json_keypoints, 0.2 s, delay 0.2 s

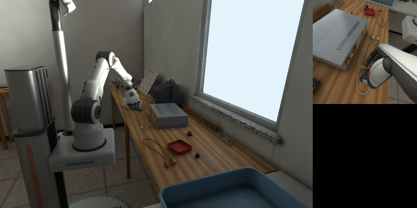R 410 531 852, 35 24 -91, -1 -96 -26, 0, tips 24 53 154, 26 79 156, 9 64 89, -14 61 80, -31 59 72. Base. Camera 191 -909 1358, 23 93 -30, 97 -23 2
{"arm": {"points": [368.1, 501.9, 960.5, 410.1, 540.6, 854.5, 409.9, 521.3, 849.2], "thumb": [24.1, 52.5, 153.6], "index": [26.0, 79.2, 155.7], "middle": [8.8, 64.2, 89.0], "ring": [-14.1, 61.0, 79.6], "little": [-31.0, 59.4, 72.3]}, "base": [0.0, 0.0, 0.000]}

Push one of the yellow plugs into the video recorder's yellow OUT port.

{"arm": {"points": [365.2, 493.5, 940.5, 410.1, 540.1, 839.0, 409.8, 520.8, 832.1], "thumb": [26.6, 66.8, 147.1], "index": [28.7, 65.4, 148.2], "middle": [8.8, 64.2, 88.9], "ring": [-14.3, 61.4, 79.3], "little": [-30.5, 59.4, 72.4]}, "base": [0.0, -0.1, 0.000]}
